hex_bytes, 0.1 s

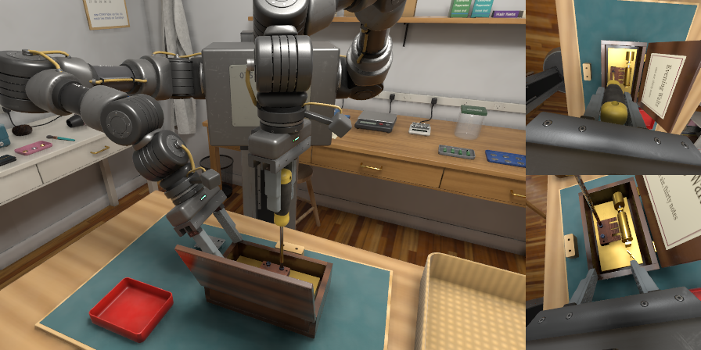R -71 406 478, 53 82 -21, -37 0 -93, 59. L 27 279 450, 1 100 0, -54 0 -84, 33. Camera 488, 0 47 88, 100 1 0

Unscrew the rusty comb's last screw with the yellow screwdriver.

80080080080080080075480A8097FF7FE7FB532FEF
